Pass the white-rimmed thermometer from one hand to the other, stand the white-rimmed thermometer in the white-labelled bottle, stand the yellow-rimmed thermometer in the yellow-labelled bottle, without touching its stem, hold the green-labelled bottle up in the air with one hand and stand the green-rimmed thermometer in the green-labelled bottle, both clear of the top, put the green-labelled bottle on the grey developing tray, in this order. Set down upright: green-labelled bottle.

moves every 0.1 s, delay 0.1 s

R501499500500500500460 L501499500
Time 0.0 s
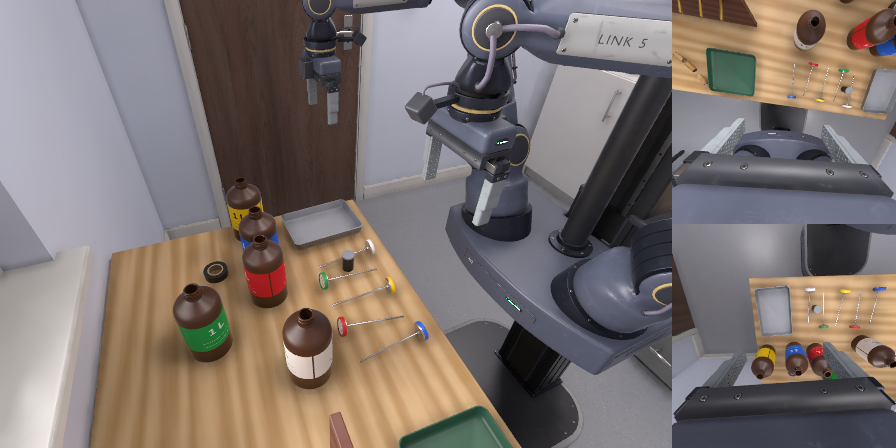C540 R492596461500600500541500409110e570530465 L542584361500600500460500592110e616527336

R502501499500500500460
R502504498500500500460
R505513495499500499500 L502500499
R508526492497501498460
R510538488496501497460
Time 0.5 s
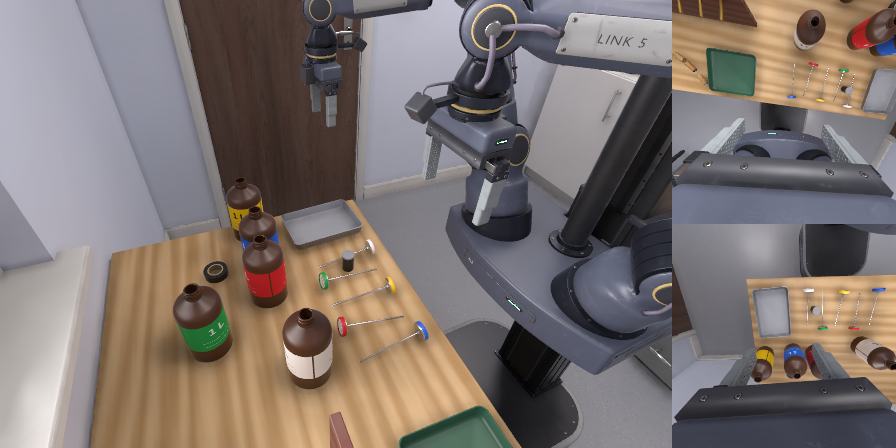C540 R493602460502600498540497408066e569530465 L542584361500600500460500592110e616527336

R511546486496501496460
R512550485496501496466
R513552485496501496500
R514551485496501496500
R513551485496501496500
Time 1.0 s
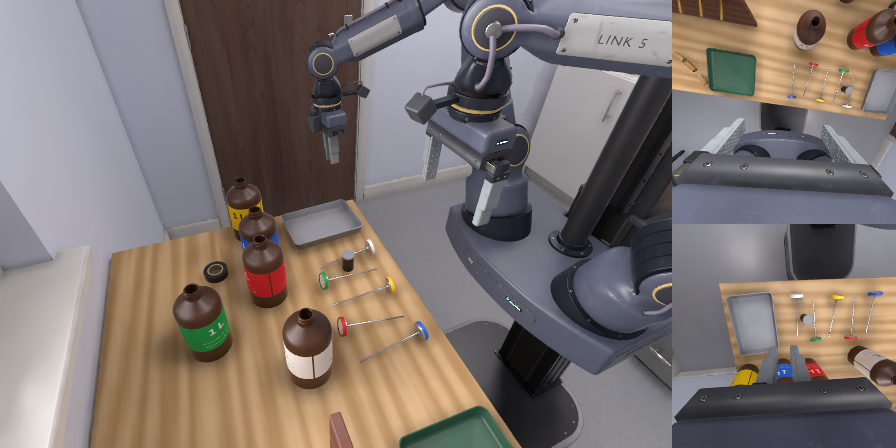C540 R499629452510599491538488408017e561532462 L542584361500600500460500592110e616527336

R512551485496501497500
R512552486497501497500
R512551487497501497500
R512550486497501498500
R512550487498501498500
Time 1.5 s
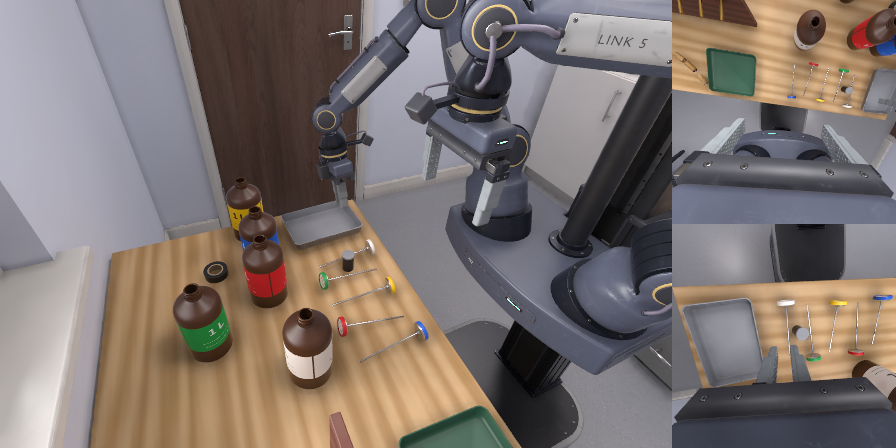C540 R505657444516598484535480409017e546539457 L542584361500600500460500592110e616527336

R512549488498501498500
R509539490
R507530493499500500500
R504518496499500500500
R502507498
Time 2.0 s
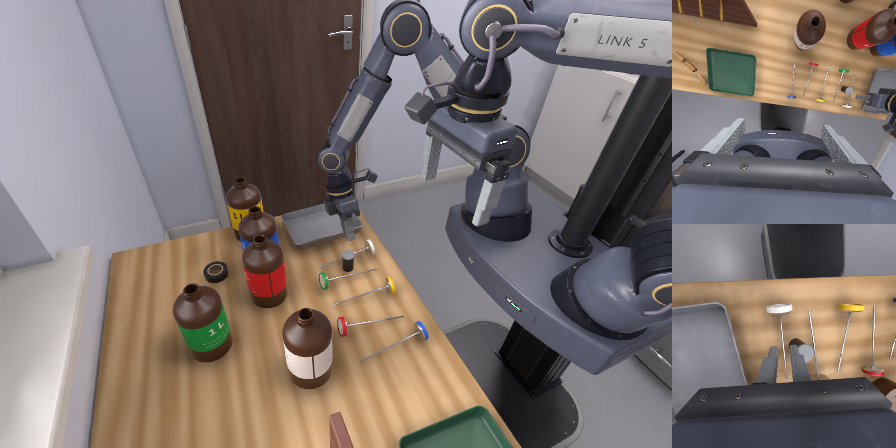C540 R509677440518597482534476409017e533549455 L542584361500600500460500592110e616527336

R501501499
hold
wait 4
R502499500
hold
hold
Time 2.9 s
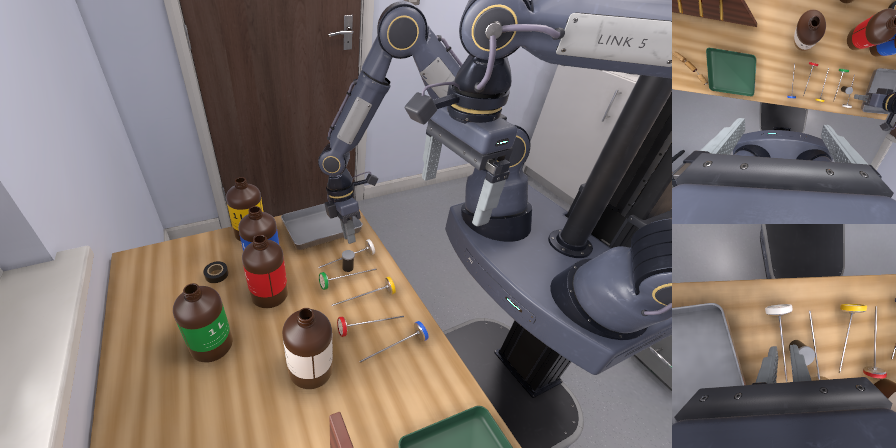C540 R509677440518597482534477409017e533549455 L542584361500600500460500592110e616527336

hold
R501502499
R502507498
R504516497
R505524497
R505525497
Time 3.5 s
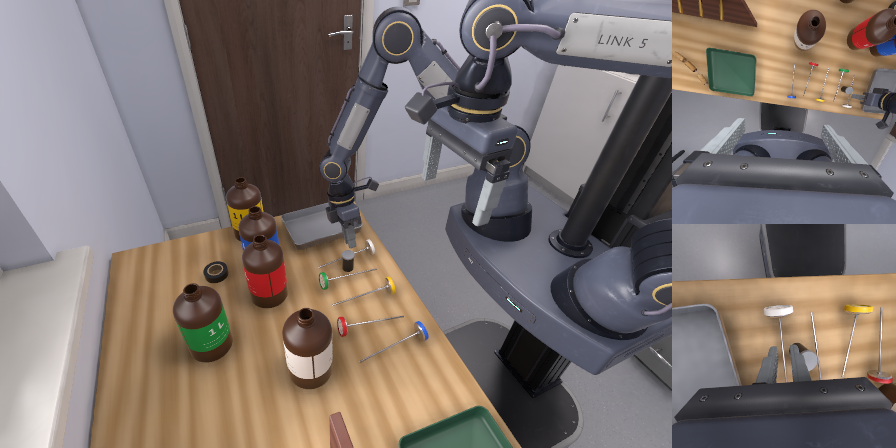C540 R510685439518597482534476409017e528554455 L542584361500600500460500592110e616527336

R503521497500500500483
R502513498
R502506499
hold
hold
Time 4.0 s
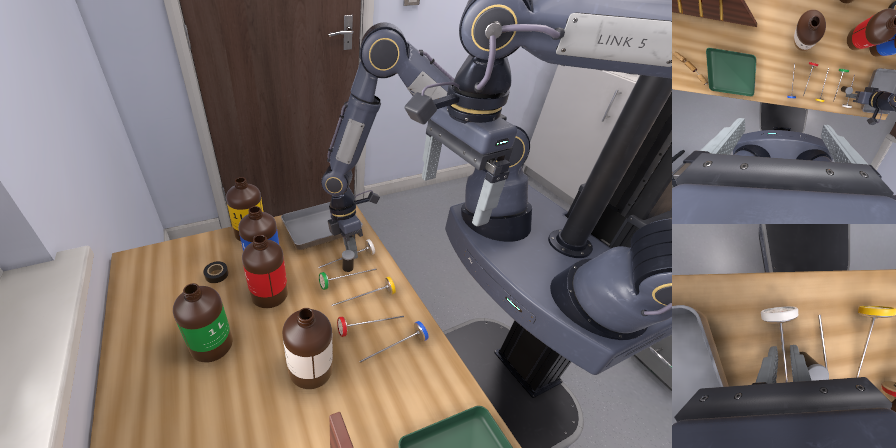C540 R511690438518597482534476409003e524559455 L542584361500600500460500592110e616527336

hold
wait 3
R501497500 L501500501500500501460
R501494499 L500501502500500503460
R502484498500501499500 L497502504501499508460
R503472497500503496500 L493505508502498512500
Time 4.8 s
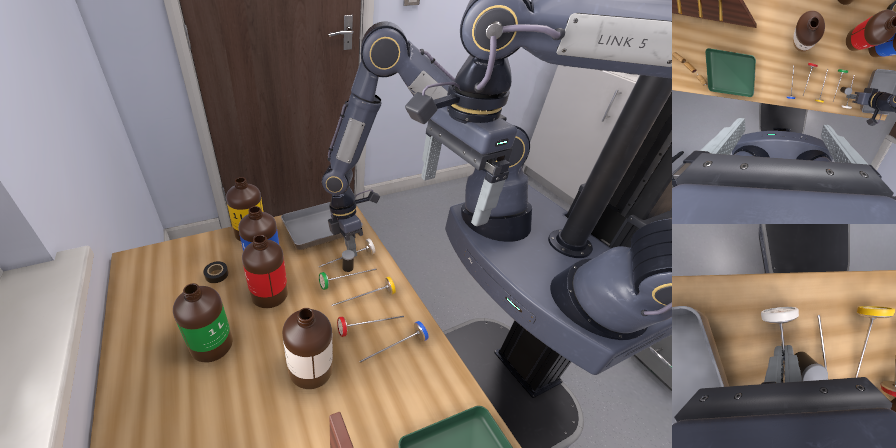C540 R511688438519597482534476409002e526557455 L541585362497600500460499591110e618527335

R504462492499506492500 L489508512502498516500
R504456487499508488500 L485511517502498519500
R504453480499509487500e517481488 L483514520502498520500
R502455473499509487500 L482515520502498519462
R500457467498509487500 L481515519502497519500
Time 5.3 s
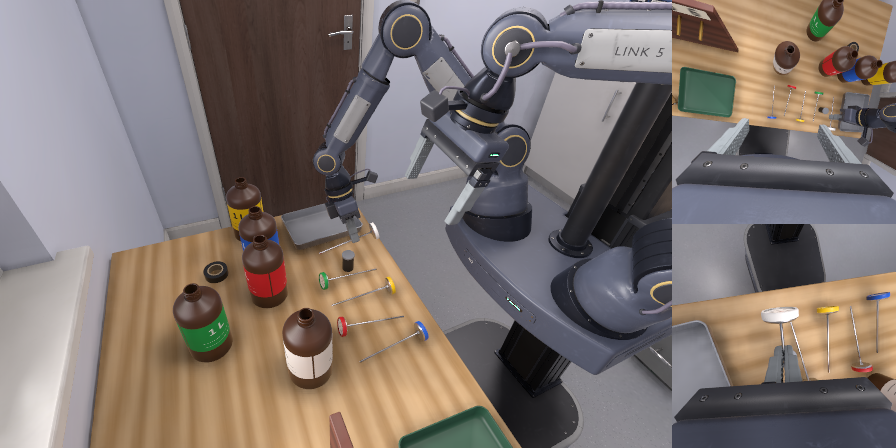C540 R513667431532592477517471406002e536546450 L533591370467594503459483590084e623526335

R499459463498509487500 L480515519502497520500
R498462461498508488500 L481515516502498519500
R496463458499508488500 L483514513502499517500
R495464456499508488500 L486512510502499513500
R495467457498508488500 L490510506501499508500
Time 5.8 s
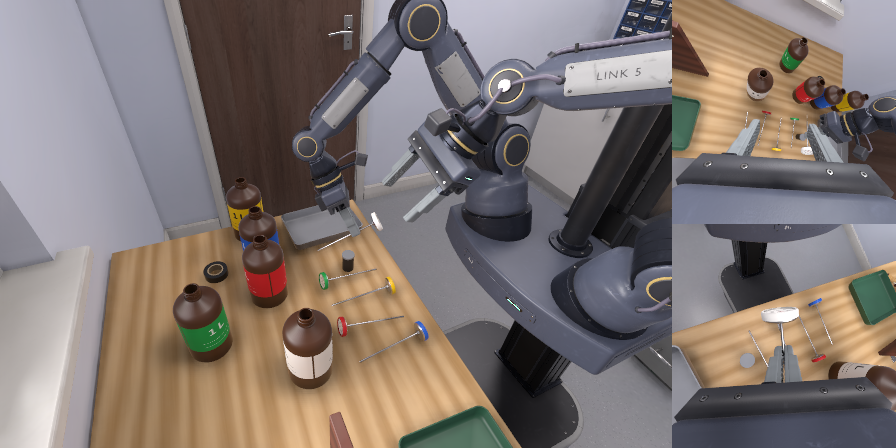C540 R511646411548582469495468406002e538544444 L523599378439579504463468587068e622526339

R495467457498509488500 L494506502
R495467457498509487500 L498502501
R495468458498510486500 L500501499
R495470461498510486500
R496474468498509487500
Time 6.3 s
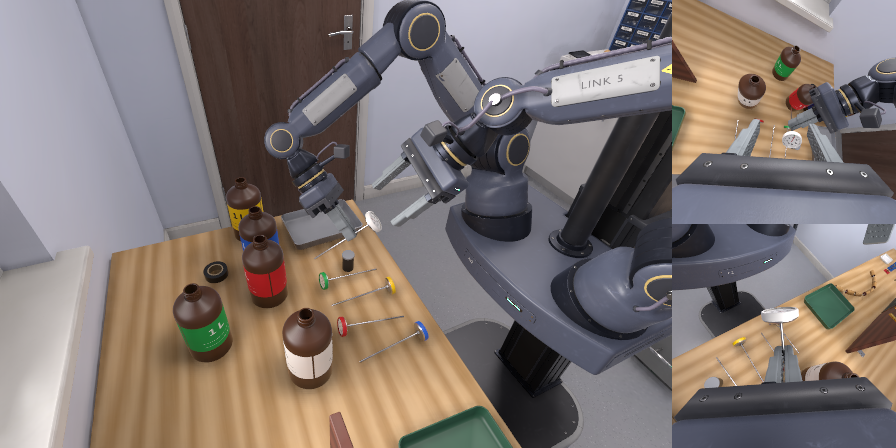C540 R507628387560567457470470410002e534547437 L520601379435576504464465587068e620526340

R497479475499508489500
R498487485499505493500
R499493492499503497500
hold
hold
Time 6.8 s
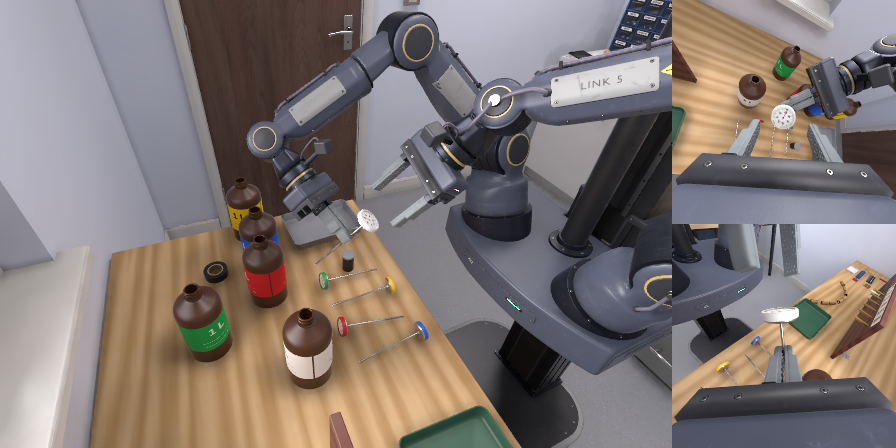C540 R506621379564559451459473413002e532549435 L520602379435576503464465587068e620526340

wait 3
L502499500
hold
L502499500
hold
hold
L499502500
L495506500
L489513501
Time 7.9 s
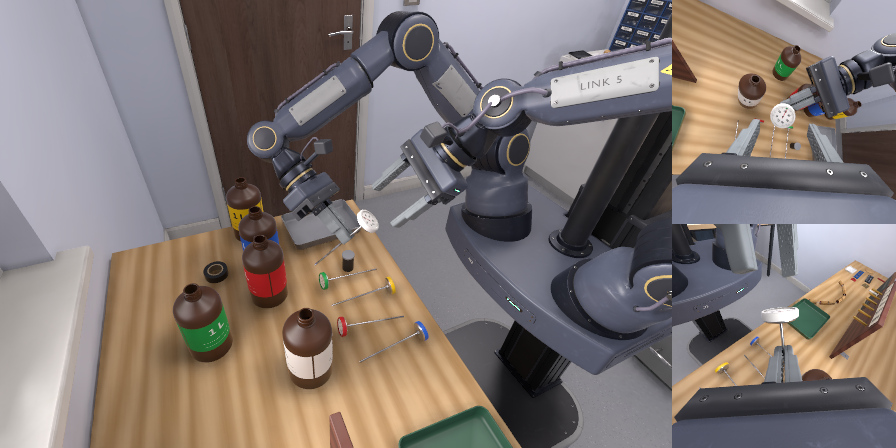C540 R506621379564560451459473413002e532549435 L519603379435576503464466587068e619526341

L484519501
L483521501
L486517501500500501460
L491511500500500501460
L497505500500500500460
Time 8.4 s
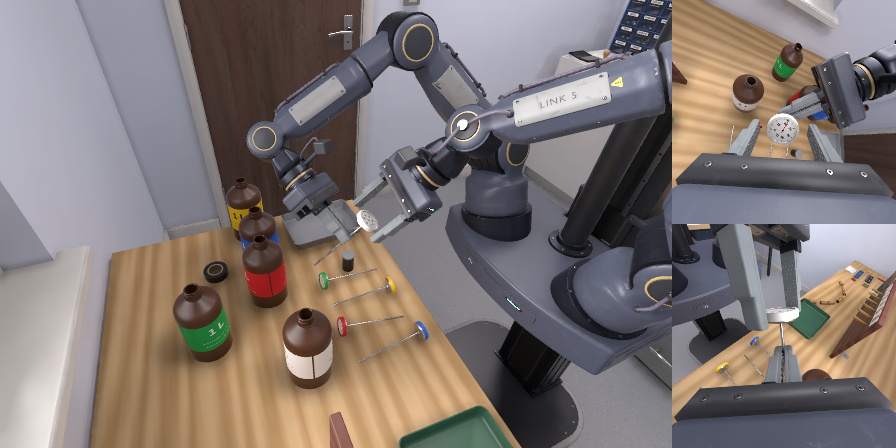C540 R506622379564560451459473413002e532549435 L511612380435576503464465587068e610527347

hold
L501499500500500500467
hold
hold
hold
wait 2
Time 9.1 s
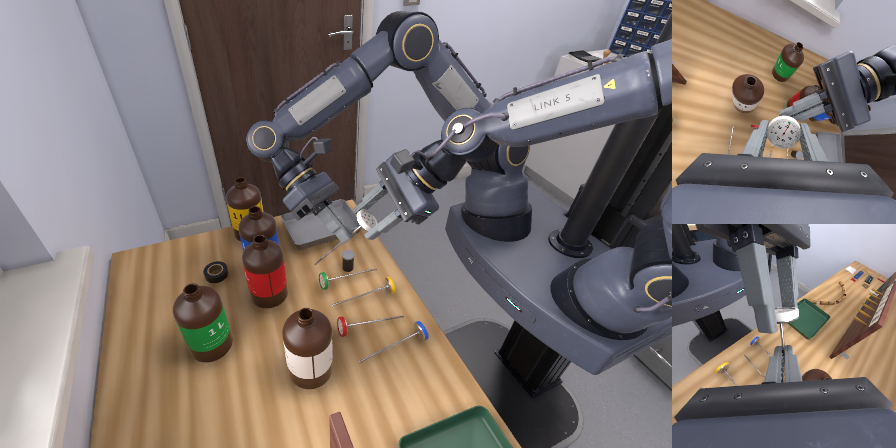C540 R506621379564559451459473413002e532549435 L511612379435576503464466587043e609527347

R502499499500500500528
hold
hold
L501500500
hold
hold
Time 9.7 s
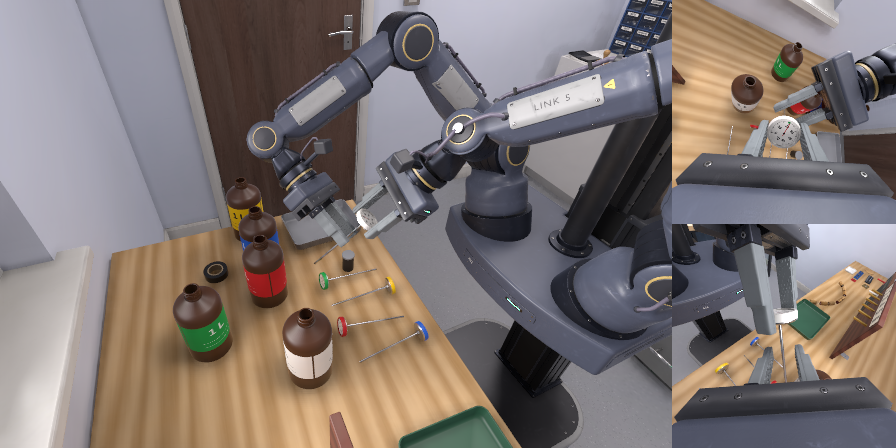C540 R506621379564559451459473413030e532549435 L511612380435576503464465587043e609527347

R500499501
R499498502
R496495505500499501500 L501499498500501499500
R491492510501499502500 L500497496499501497500
R491495517502497505536 L498495492499501494500
R494502522503493509500 L495492487498502489500
